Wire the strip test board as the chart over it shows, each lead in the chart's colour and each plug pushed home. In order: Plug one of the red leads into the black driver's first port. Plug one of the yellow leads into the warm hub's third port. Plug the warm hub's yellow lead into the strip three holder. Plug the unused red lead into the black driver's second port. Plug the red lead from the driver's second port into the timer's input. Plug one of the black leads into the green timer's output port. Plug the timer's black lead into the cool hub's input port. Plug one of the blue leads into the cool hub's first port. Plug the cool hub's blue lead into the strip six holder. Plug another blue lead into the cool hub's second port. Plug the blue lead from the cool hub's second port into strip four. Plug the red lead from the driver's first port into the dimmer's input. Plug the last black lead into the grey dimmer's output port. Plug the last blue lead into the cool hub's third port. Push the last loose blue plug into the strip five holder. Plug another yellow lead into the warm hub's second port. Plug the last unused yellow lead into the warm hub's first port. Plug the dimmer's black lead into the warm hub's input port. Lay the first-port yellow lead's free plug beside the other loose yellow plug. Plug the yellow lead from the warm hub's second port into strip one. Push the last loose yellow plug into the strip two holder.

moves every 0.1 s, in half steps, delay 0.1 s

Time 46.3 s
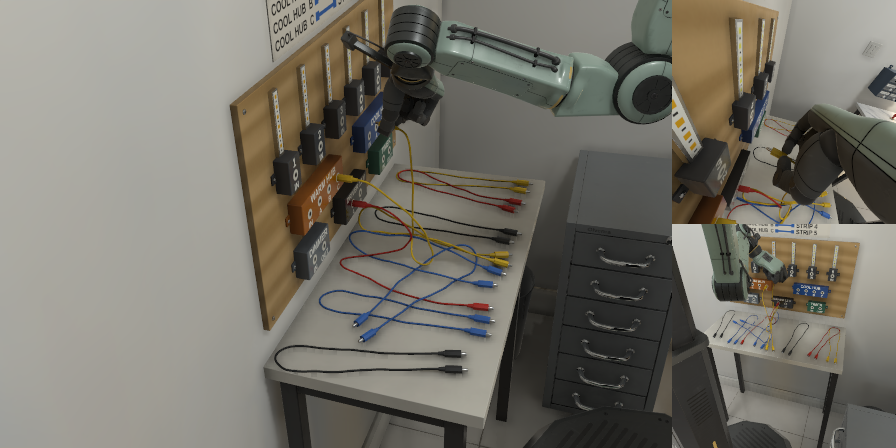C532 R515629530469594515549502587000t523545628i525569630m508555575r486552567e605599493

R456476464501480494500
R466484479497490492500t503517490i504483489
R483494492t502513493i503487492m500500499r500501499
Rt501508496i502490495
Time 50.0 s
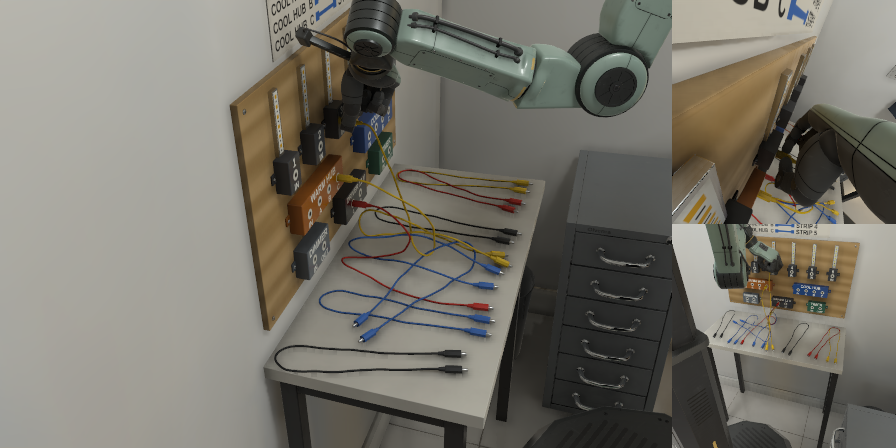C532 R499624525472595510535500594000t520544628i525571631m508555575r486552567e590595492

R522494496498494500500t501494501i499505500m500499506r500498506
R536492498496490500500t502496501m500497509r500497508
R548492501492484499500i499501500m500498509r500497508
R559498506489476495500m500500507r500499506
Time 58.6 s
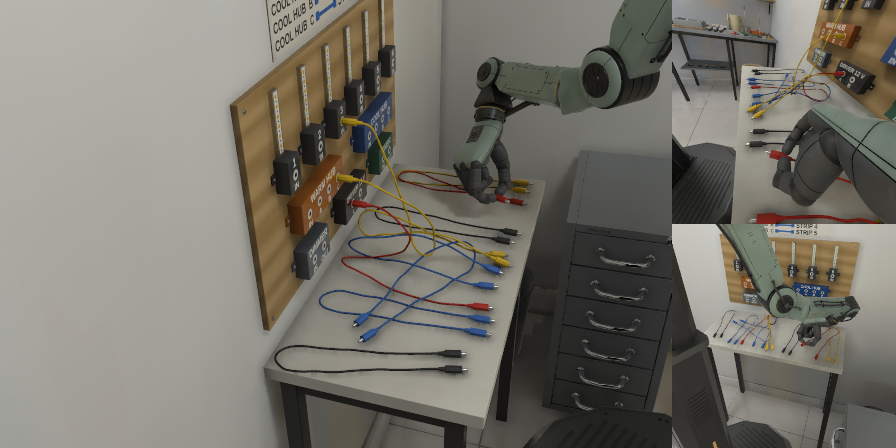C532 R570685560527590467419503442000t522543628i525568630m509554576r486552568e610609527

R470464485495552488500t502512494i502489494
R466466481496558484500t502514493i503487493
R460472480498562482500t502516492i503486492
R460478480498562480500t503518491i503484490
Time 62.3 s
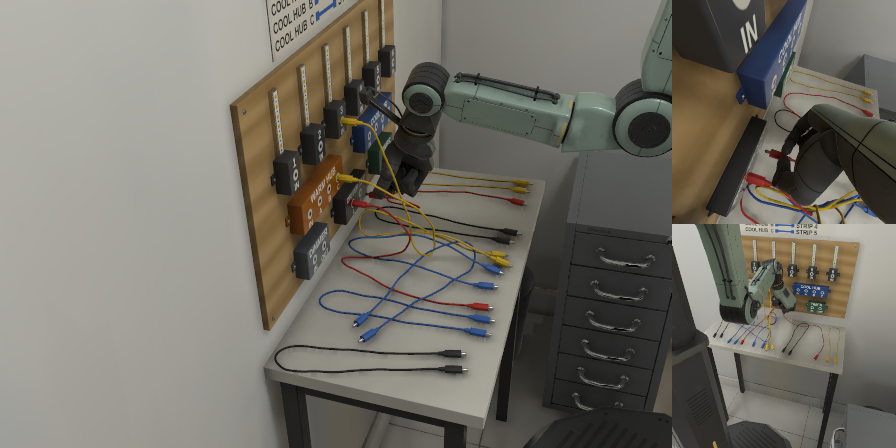C532 R511670539453585478538542582000t523544628i525568630m509554575r486553566e612615497

R488498505
R486498505
R486498505
R486498505
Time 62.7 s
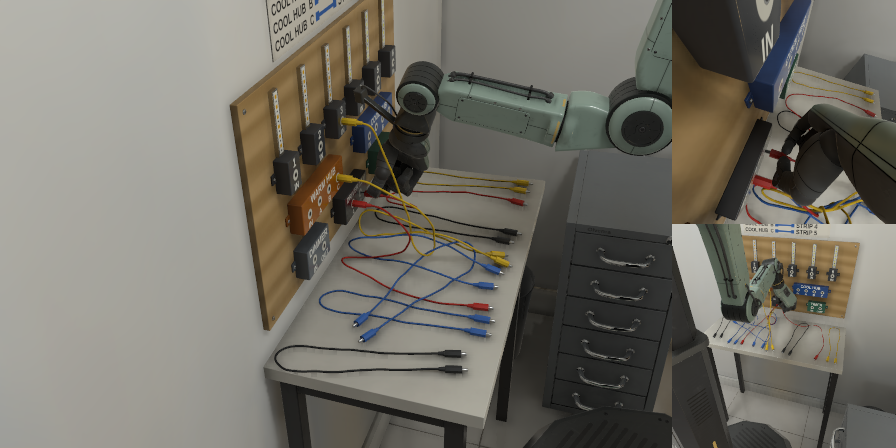C532 R509670540453585478539542582000t523544628i525568630m509554575r486553566e609615498

R486498505t502510496i502489493r500499501
R484498506t503512495i502487492
R484500506t504514494i503486491
R482500506t505516492i504484489
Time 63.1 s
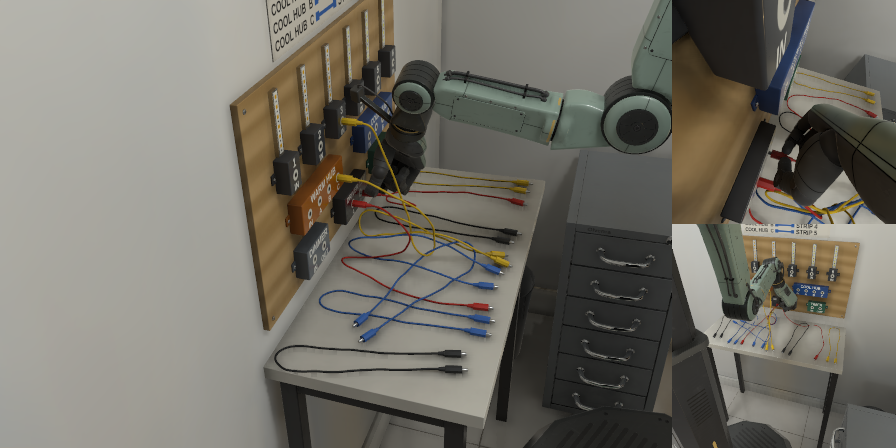C532 R507669541453585478539542582000t521544628i524568630m509554575r486552567e607614499

R482498506t505517491i504482488
R482496506t506518491i503481487
R484500506
hold
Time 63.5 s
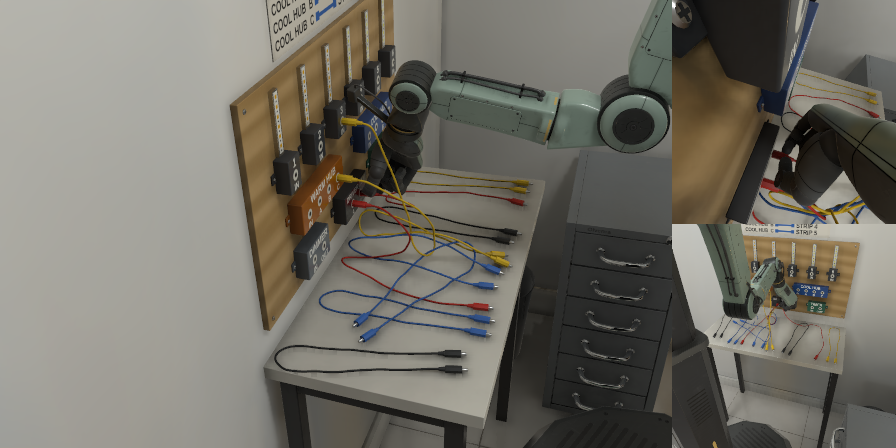C532 R506669541452585478539542582000t520544628i524568630m509554575r486552567e606614499

R488498505
hold
hold
R492498503t503509496i502490494
R494498503t501500500i500499500
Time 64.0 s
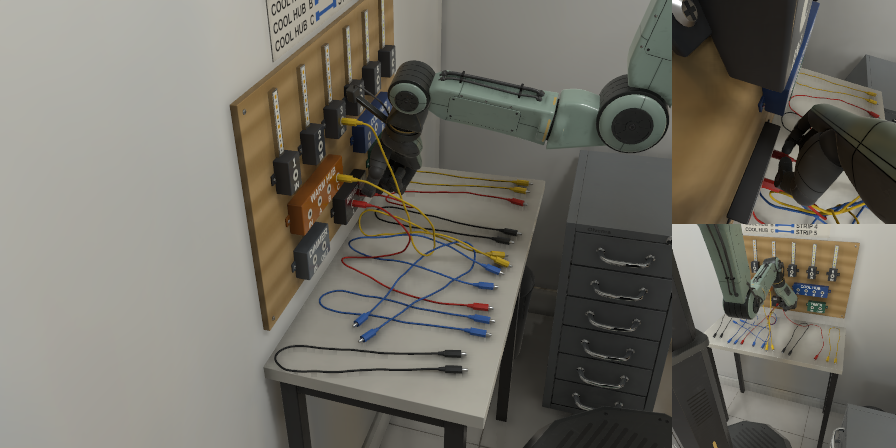C532 R506669541453585478539542582000t520544628i525568630m509554575r486552567e606614499

R496498502t500499500i500501500
Rt500499500
R498500500t500499500i500501500
R502500498t500498500i500501500
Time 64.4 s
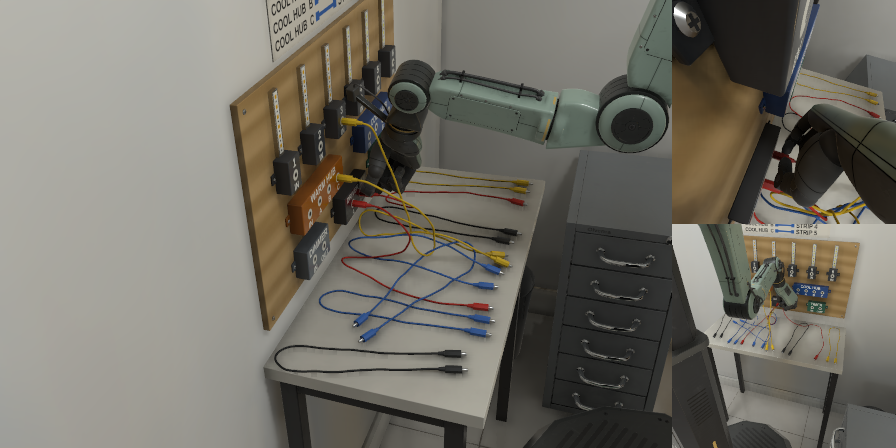C532 R505669542452585478539542582000t520543628i524570631m509554575r486552567e606614499

R510498497500496502500t500495500i499505499
R521494494498492504500t500496500
R536490494496486504500i499504500m500499503r500499502
R546490497496478504500t501499501m500498508r500499506
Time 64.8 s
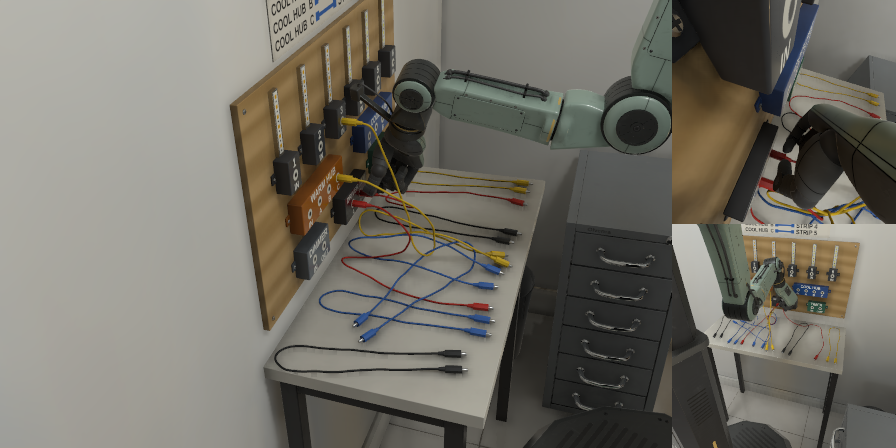C532 R507668541452584477536543583006t520539628i524574630m509554575r486552567e609615499

R555492503496468504500t502499501m499499510r500499506
R559494508496460504500m499499508r500499507
R560498514496456504500m500500506r500499506
R556500519496454504500m500500503r500498505
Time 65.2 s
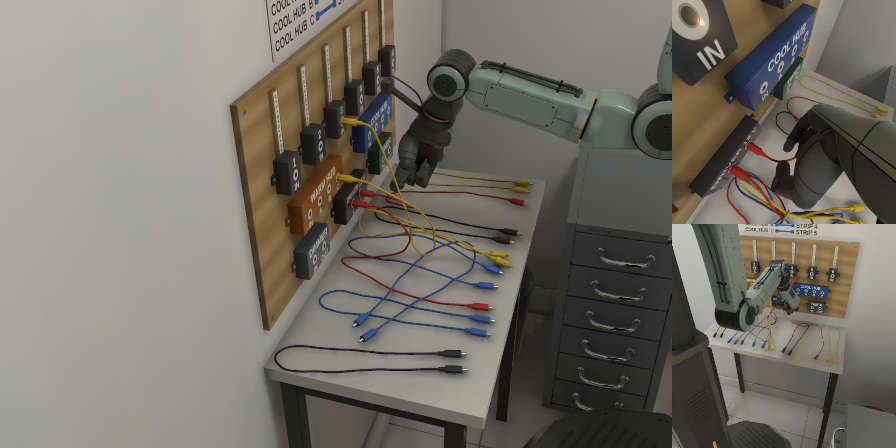C532 R519666541456582463514546587007t522538629i524576630m508552585r486550574e621616495

R552502521496452504500m500501502r500499503
R549504523498450504500
R547506525501450506500m500501501
R545506528501450508500m500500501
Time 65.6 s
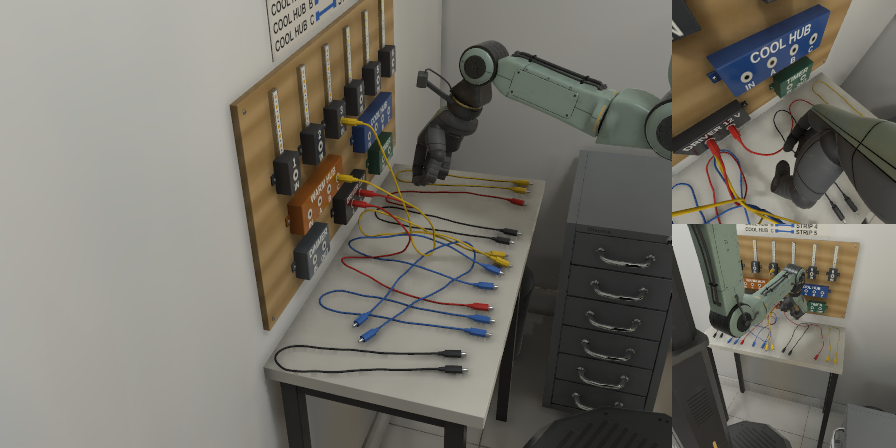C532 R532667544470580448480548585007t522538629i524576630m508552589r486548579e625616494

R543506528501448508500
R543508528501448508500
R543510528501448510500
R543510528501448514500
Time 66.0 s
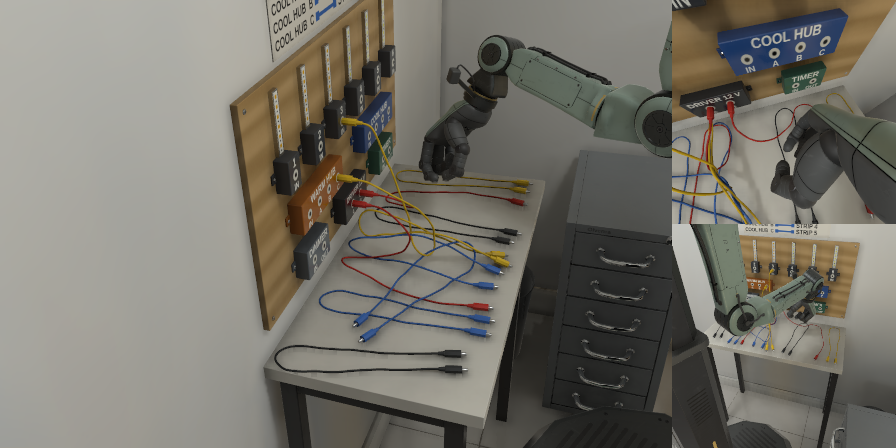C532 R542668550487578439446546571007t522538629i524576630m508552590r486548579e622616497

R543510528502446516500
R543510530502444518500
R545512532504442518500
R545514532504440520500
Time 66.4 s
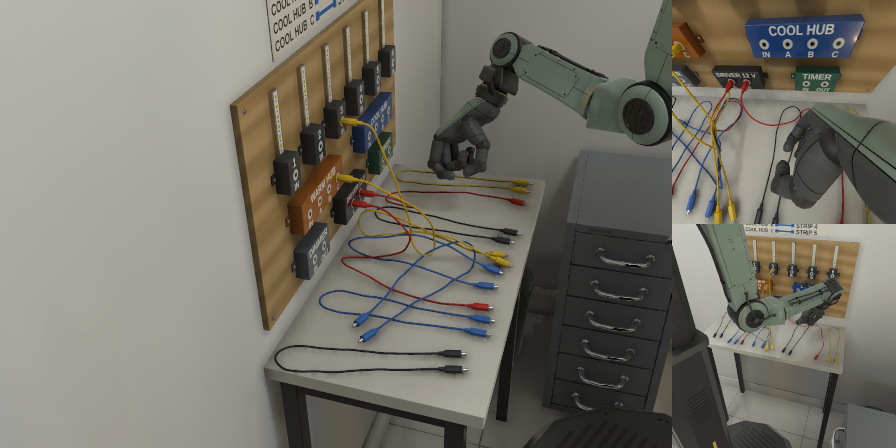C532 R553670556502578438417536542007t522538629i524576630m508552590r486548579e619615506

R543516532502440522500
R543516532502440522500
R543518530502438522500
R543520530502436524500
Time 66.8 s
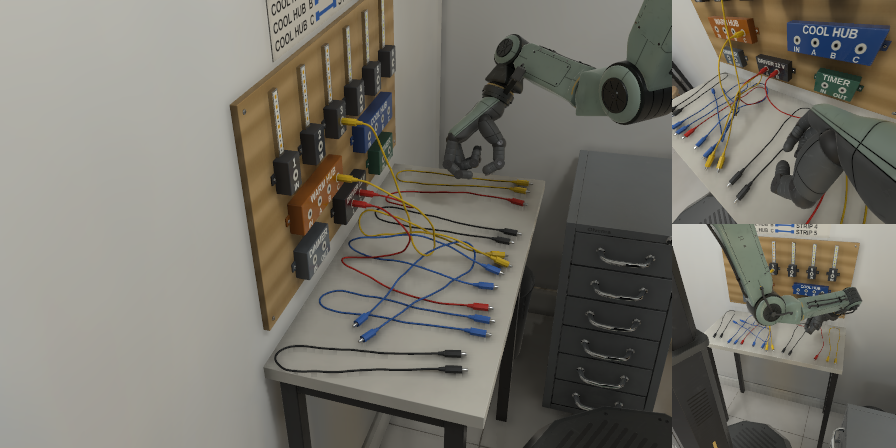C532 R563674563516581444402520501007t522538629i524576630m508552590r486548579e615612520

R541522530502436524500
R539524528504436522500
R533528525506438518500
R526532522507442513500
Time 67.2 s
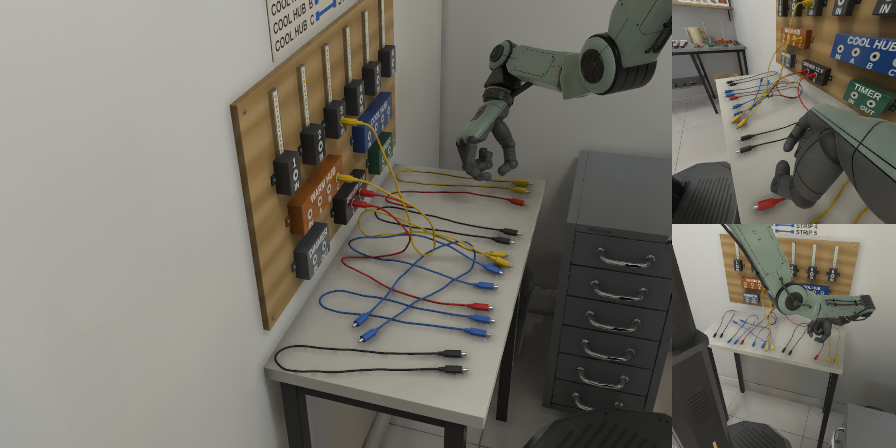C532 R573679570525586456411502454007t522538629i524576630m508552590r486548579e611605536

R520532518507448509500
R515530513509454507500
R509526509509468505500
R504518504506480501500
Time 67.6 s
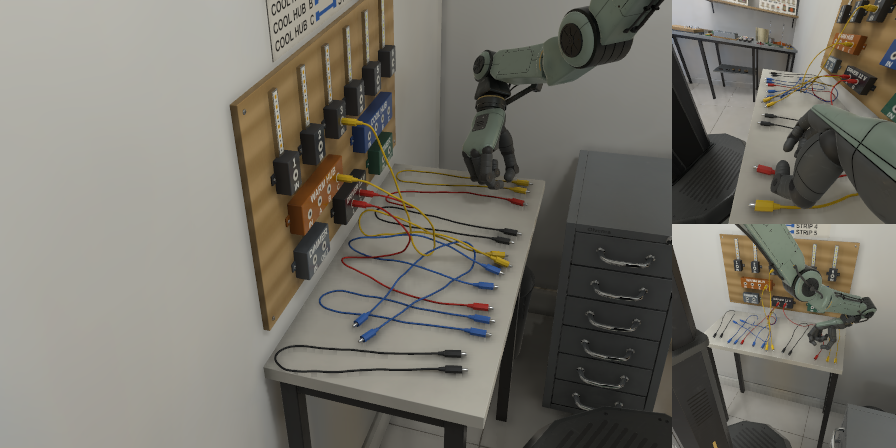C532 R578687575532590471436498423007t522538629i524576630m508552590r486548579e604598547

R500508504504490500500
hold
hold
hold
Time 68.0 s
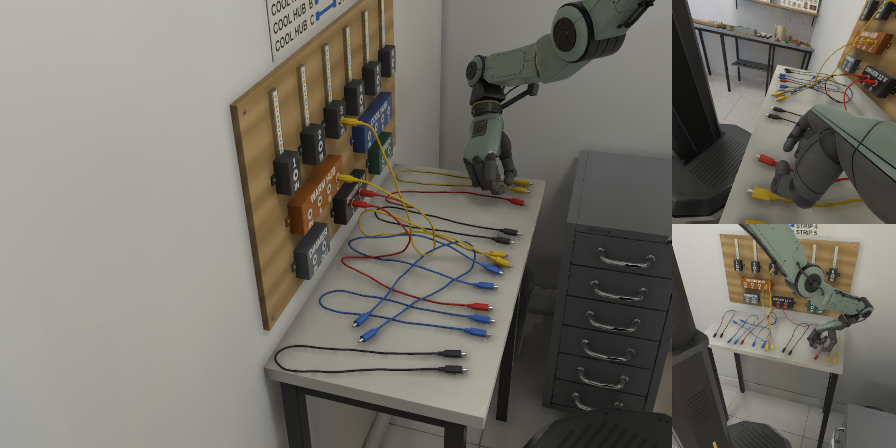C532 R579689576534591477443500418007t522538629i524576630m508552590r486548579e602596548

R505508493
R513514487502502498500
R517522484504502498500
R515524486506502497500
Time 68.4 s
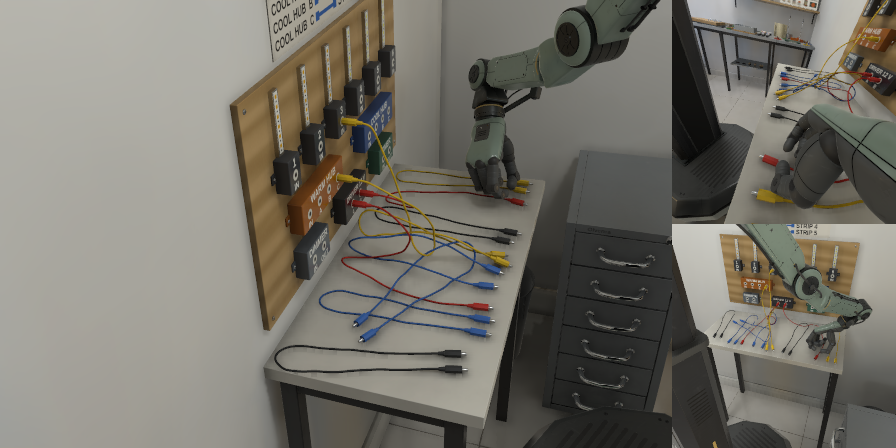C532 R581691574534591477443501418007t522538629i524576630m508552590r486548579e603598547

R511522491
R504518496
R495512494500506500500
R491506489500510500500
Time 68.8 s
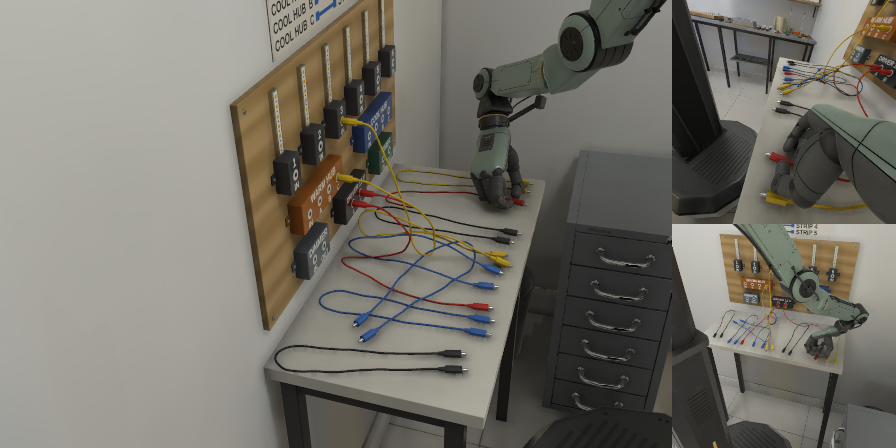C532 R582696572535591479442503419007t522538629i524576630m508552590r486548579e604599545

R495506490
R500506496t500501500i500498500
Rt500502499i500498499
R500506500t501507497i501493497m500500497r500500497
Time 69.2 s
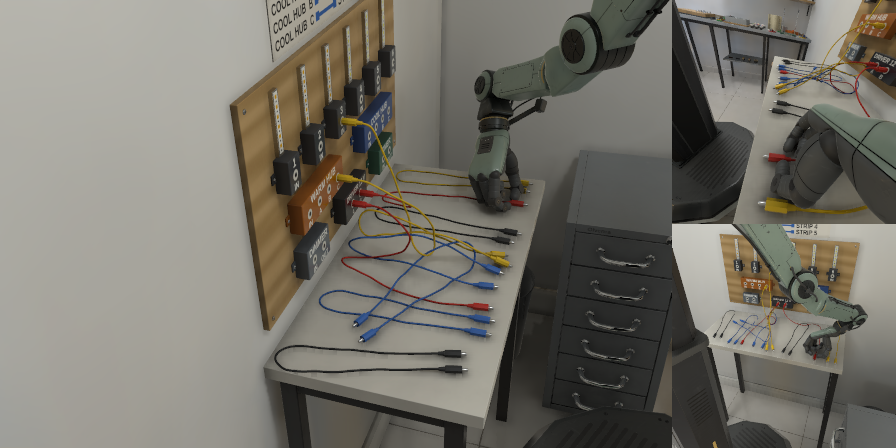C532 R581697571534591477439503421006t522538629i524575630m508552590r486548579e605600544

Rt501512495i502489495m500500496r500500496
Rt501514494i502488495m500500496
Rt502516492i503486493m500500496r500500497
Rm500500496r500500497
